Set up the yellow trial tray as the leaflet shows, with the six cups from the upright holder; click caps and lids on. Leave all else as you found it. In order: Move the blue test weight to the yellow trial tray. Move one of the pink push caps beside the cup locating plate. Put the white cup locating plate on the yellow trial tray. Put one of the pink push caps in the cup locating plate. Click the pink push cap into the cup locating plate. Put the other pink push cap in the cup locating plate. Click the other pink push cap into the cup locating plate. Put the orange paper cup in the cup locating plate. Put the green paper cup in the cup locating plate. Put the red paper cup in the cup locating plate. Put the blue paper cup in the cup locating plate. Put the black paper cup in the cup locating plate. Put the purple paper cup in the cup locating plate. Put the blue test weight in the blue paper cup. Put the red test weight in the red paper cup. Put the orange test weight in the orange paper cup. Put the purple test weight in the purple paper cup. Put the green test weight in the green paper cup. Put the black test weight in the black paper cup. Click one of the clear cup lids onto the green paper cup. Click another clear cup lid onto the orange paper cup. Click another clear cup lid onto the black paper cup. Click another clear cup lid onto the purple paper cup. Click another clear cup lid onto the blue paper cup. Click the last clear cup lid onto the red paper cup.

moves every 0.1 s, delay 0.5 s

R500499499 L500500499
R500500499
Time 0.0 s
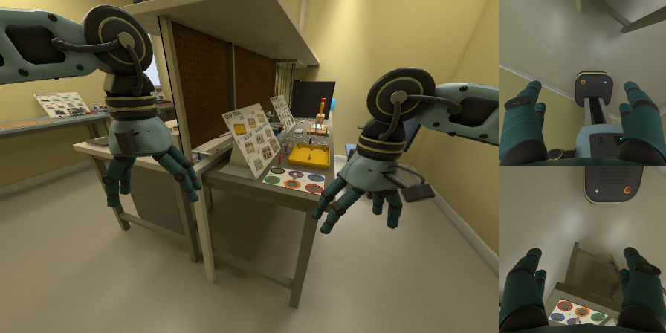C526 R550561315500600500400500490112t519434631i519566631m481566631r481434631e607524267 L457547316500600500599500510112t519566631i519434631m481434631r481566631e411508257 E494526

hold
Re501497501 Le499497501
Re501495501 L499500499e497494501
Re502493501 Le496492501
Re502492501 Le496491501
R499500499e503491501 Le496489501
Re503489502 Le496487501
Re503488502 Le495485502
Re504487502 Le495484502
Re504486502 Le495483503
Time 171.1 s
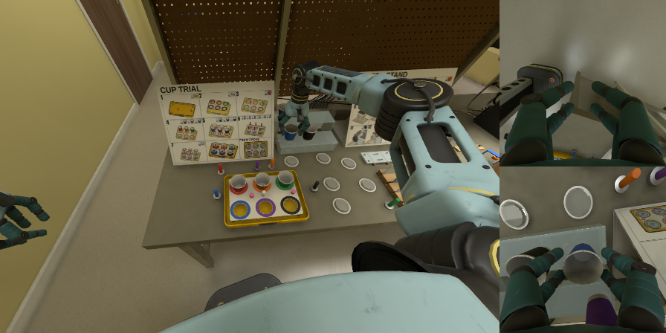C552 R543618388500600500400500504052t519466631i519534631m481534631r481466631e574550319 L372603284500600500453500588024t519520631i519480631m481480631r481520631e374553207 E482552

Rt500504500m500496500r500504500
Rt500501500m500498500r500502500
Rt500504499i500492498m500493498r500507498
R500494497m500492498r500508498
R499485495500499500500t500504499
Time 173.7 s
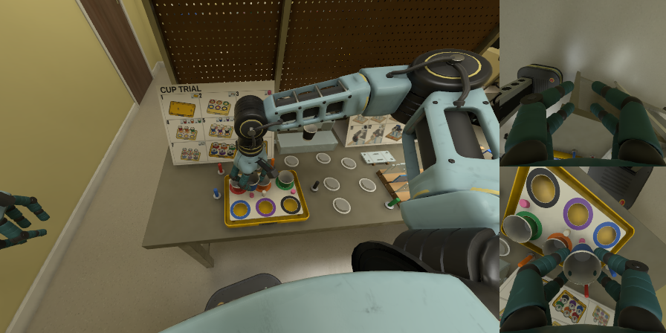C552 R499610320500600501426501433032t519475630i519523631m481524631r481475630e573538318 L372603284500600500453500588024t519520631i519480631m481480631r481520631e374553207 E482552

hold
hold
hold
hold
hold
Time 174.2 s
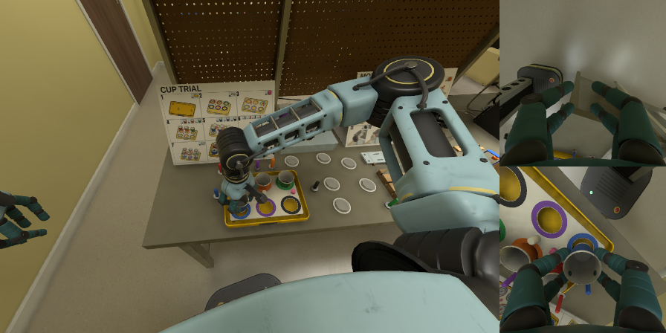C552 R492620309500600500433500426032t519475630i519523631m481524631r481475630e564542321 L372603284500600500453500588024t519520631i519480631m481480631r481520631e374553207 E482552

R501509500
R501518500
R501525500
R501524500
R501516500
hold
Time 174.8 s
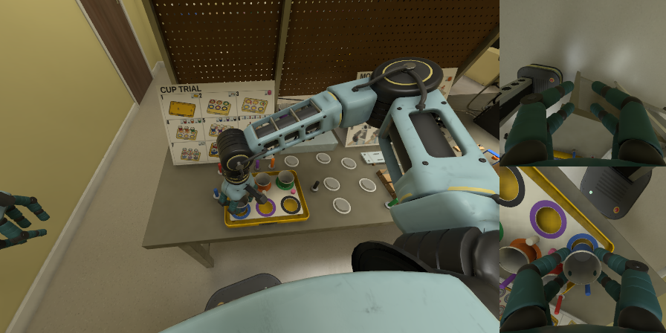C552 R492620309500600500433500426032t519475630i519523631m481524631r481475630e564542321 L372603284500600500453500588024t519520631i519480631m481480631r481520631e374553207 E482552

hold
hold
hold
Ri500496499m500496499r500505499
R502499499t500501500i500499500m500499500r500501500
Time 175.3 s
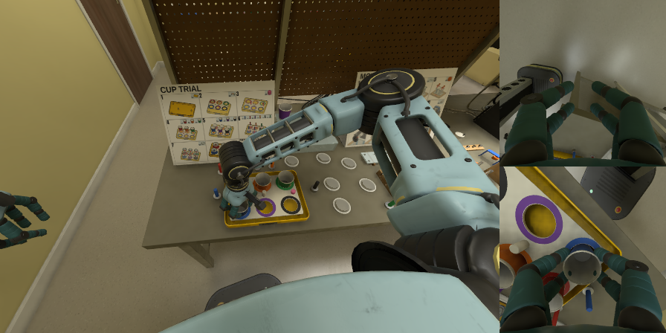C552 R492629310500600500433500426032t519475630i519523631m481524630r481475630e563547322 L372603284500600500453500588024t519520631i519480631m481480631r481520631e374553207 E482552

Rt500499500i500501500m500501500r500499500
R501498499t500497500i500503500m500503500r500497500
R501493499t500495500i500505500m500505500r500495500e498493499
R501486500t500491500i500510500m500509500r500491500
R503477502500501500500t500494500i500508500m500507500r500494500
R507471506500502500500
R518473518500504500500
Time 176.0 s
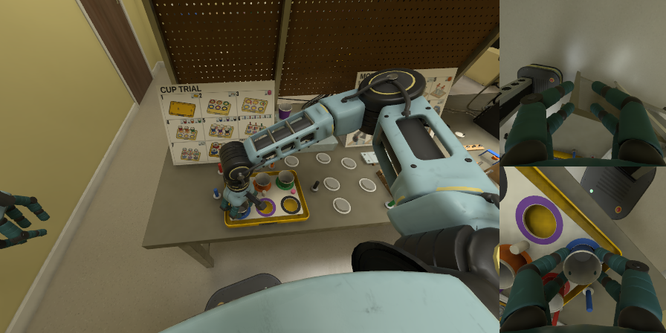C552 R492629310500600500433500426034t519474631i519524631m481525631r481474630e563547322 L372603284500600500453500588024t519520631i519480631m481480631r481520631e374553207 E482552

R529479531500506500500
R538486541500508500500
R541490545500510500500
R542492546500511499500
R542492547500512499500
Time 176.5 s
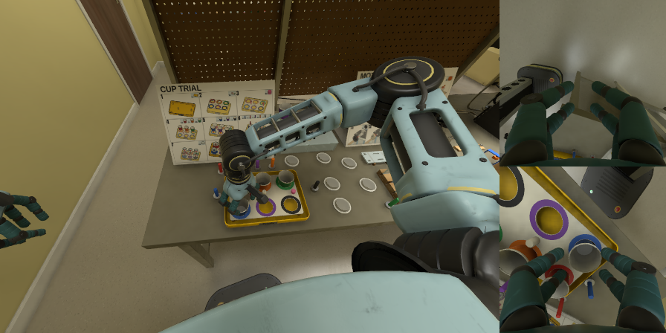C552 R493620311500600500432500427051t519467630i519533631m481533631r481467630e565542321 L372602284500600500453500588024t519520631i519480631m481480631r481520631e374553207 E482552

R543492547500514499500e525500488
R543492547501514499500
R543492547501515499500
R543493547501515499500
R543493547501515499500
